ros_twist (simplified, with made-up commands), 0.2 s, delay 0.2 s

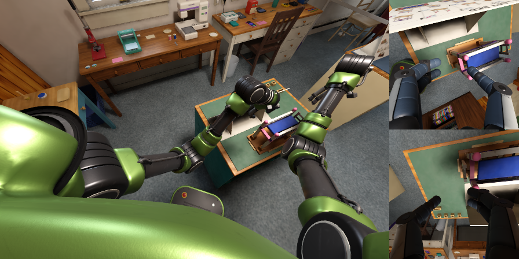R 735 -439 312, 11 -1 -99, -62 78 -8, 50, tips 0 -34 145, 12 33 147, -12 33 147. L 550 -163 322, 28 -20 -94, 32 -90 28, 50, tips 0 34 145, 12 -33 146, -12 -33 146. Base. Camera 98 17 835, 47 15 -87, 30 -96 0

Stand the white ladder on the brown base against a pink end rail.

finished: true
